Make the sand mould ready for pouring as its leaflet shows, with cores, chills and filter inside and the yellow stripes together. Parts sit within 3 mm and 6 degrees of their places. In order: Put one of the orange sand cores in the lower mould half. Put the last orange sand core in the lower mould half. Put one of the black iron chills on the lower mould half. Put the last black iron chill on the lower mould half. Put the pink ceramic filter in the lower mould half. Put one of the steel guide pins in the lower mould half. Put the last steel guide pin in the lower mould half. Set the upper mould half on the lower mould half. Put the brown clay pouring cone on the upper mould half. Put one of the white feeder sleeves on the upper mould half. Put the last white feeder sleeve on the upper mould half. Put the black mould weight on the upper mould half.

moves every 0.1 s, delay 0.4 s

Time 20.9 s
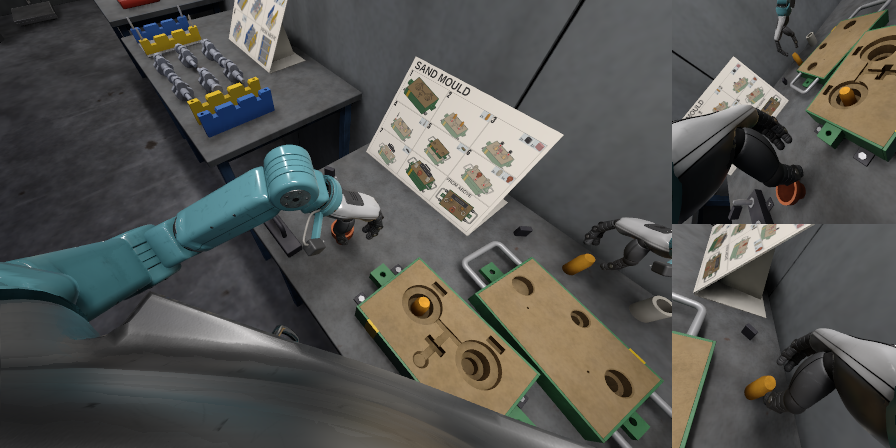C557 R649634318500600500504500600045t515517624i524577626m506577625e631559230 L508616322500600500409500459036t515479624i524428625m506428625e422594294

L462490531500494500500
L467492527500495500500
L475494520500496500500
L483495514
L490497508
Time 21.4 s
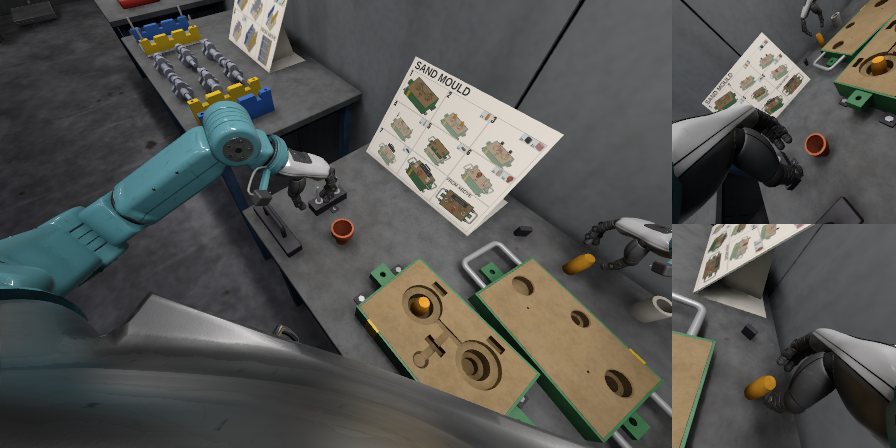C557 R649634318500600500504500600045t515517624i524577626m506577625e631559230 L486610339500600500414500450036t515479624i524428625m506428625e406585294

hold
hold
hold
hold
hold
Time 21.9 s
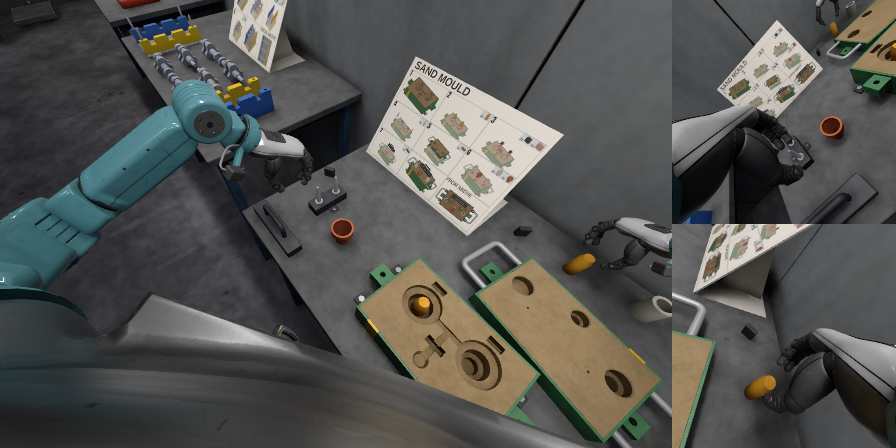C557 R649634318500600500504500600045t515517624i524577626m506577625e631559230 L478608346500600500416500447036t515479624i524428625m506428625e402581294

hold
L501500500
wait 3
R500508499
R500515499
R500519499
R500517500500501500500
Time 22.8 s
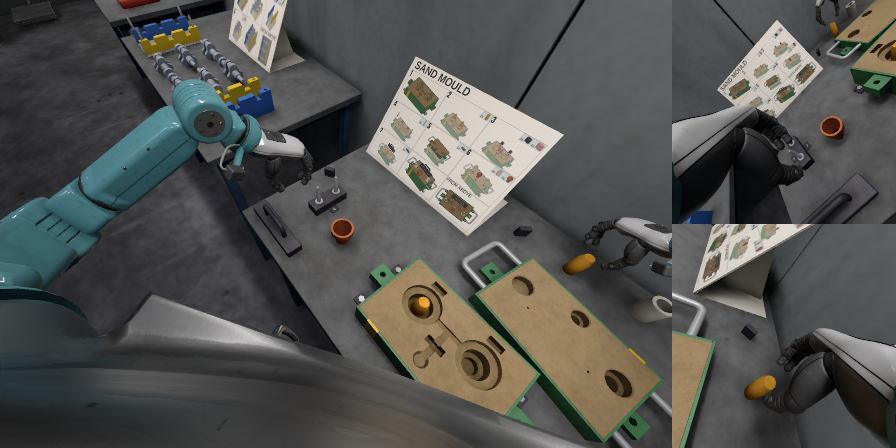C557 R649634318500600500504500600045t515517624i524577626m506577625e631559230 L478608346500600500415500447036t515479624i524428625m506428625e402581294

R500514500
R499512500
R500507500
hold
hold
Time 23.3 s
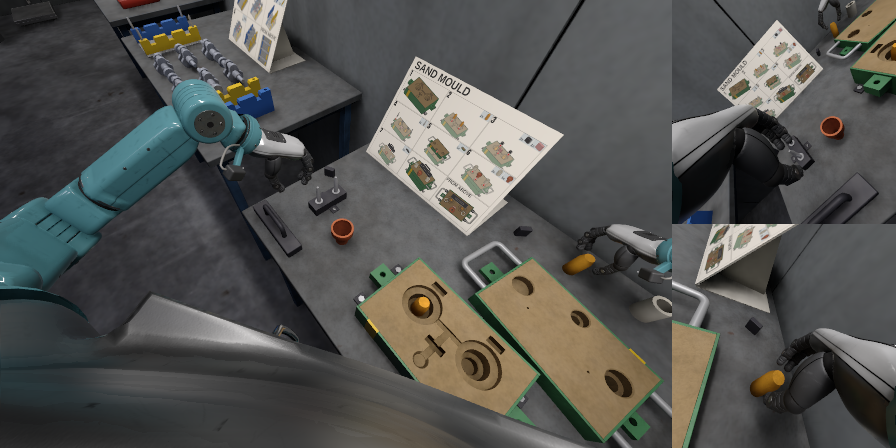C557 R649641317500600500505500600045t515517624i524577626m506577625e629563232 L478608346500600500415500447036t515479624i524428625m506428625e402581294

Rt500502500i500497500m500497500
Rt500508500i500491500m500492500
Rt500512500i500488500m500488500
Rt500511500i500489500m500489500
Rt500505500i500494500m500495500
Rt500501499i499498499m500499499
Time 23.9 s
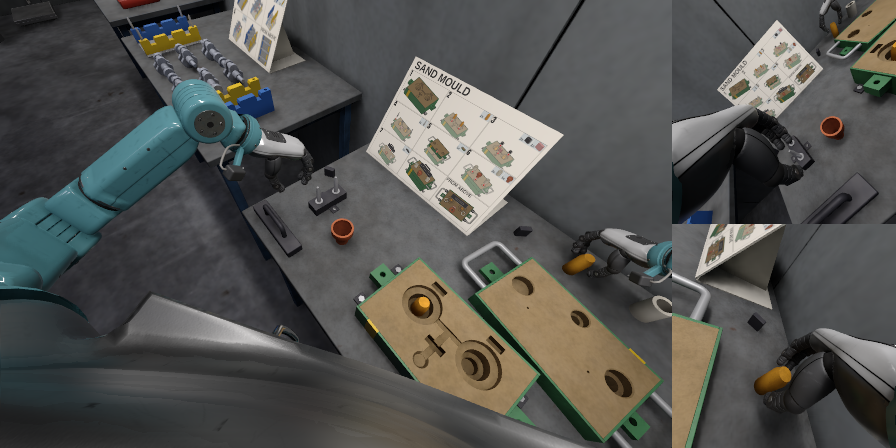C557 R649644317500600500505500600043t515518624i524575626m506575625e629564232 L478608346500600500415500447036t515479624i524428625m506428625e402581294

Rt501510497i499495498m500496498
Rt502518495i498491497m500492497
Rt502520494i499490497m500491496
Ri498489497m500491496
Rm500490497
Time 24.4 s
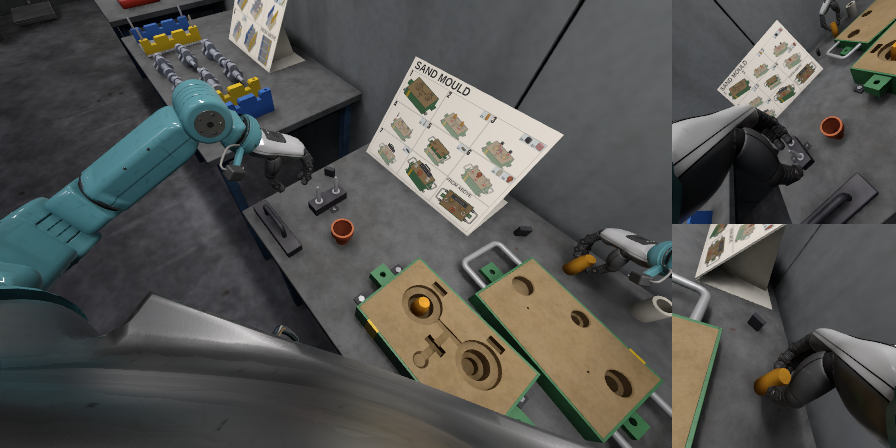C557 R649644317500600500505500600025t515526624i524566626m506566626e629564232 L478608346500600500415500447036t515479624i524428625m506428625e402581294

hold
hold
hold
R499491500500498500500
R497482499500496500500
